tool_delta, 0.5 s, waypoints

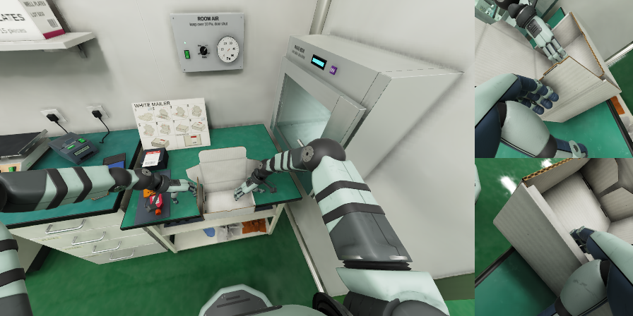R 65 689 414, 19 98 5, -96 19 -19, 81, tips 13 -31 89, 18 110 90, 3 111 91, -10 111 88. L -212 577 337, 1 100 0, -88 1 -47, 60, tips 13 -3 105, 18 -76 105, 4 -75 105, -10 -76 102. Base. Camera 1492, 0 71 70, 100 0 0

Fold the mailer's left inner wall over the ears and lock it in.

R502499510506502501500t500500500i500500500m498495505r500500501 L504454512528501508486t500498500i500503500m501502500r500503500 B500500500
